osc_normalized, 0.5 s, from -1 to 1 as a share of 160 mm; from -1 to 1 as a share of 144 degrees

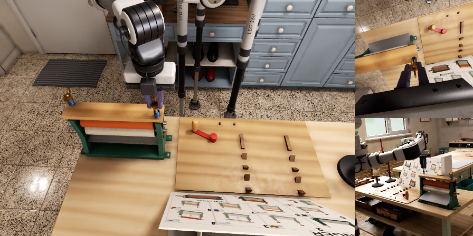R 706 3 262, 1 0 -100, -32 95 0, 18. Base. Camera 1031 214 707, -55 -25 -80, -38 92 -2

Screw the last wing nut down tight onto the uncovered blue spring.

[0.002, 0.000, -0.070, 0.000, 0.000, 0.000, 0.82, 0.000, 0.000, 0.000]
